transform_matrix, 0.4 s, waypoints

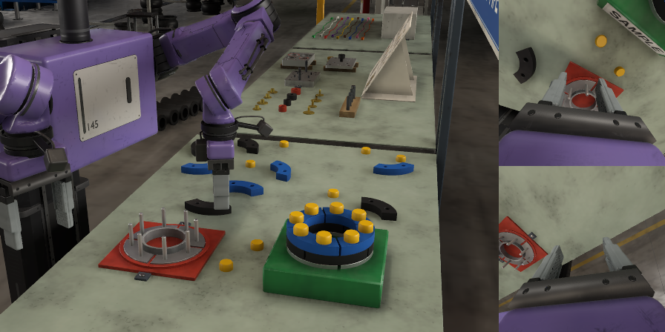R 350 -421 181, 0 0 -100, -16 -99 0, 76. L 427 -41 100, 0 -1 -100, 54 -84 1, 56. Base. Camera 1011 -991 595, -45 82 -36, 88 48 0
right matrix: 0.987 -0.163 0.001 0.350 -0.163 -0.987 0.002 -0.421 0.001 -0.002 -1.000 0.181; gripper: 0.076
left matrix: 0.841 0.542 0.004 0.427 0.542 -0.841 -0.007 -0.041 0.000 0.008 -1.000 0.100; gripper: 0.056
base: 0.000 0.000 0.000

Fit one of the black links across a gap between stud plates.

right matrix: 0.987 -0.163 0.003 0.350 -0.163 -0.987 0.000 -0.421 0.003 0.000 -1.000 0.181
left matrix: 0.993 0.115 0.005 0.536 0.115 -0.993 -0.003 0.093 0.005 0.004 -1.000 0.099
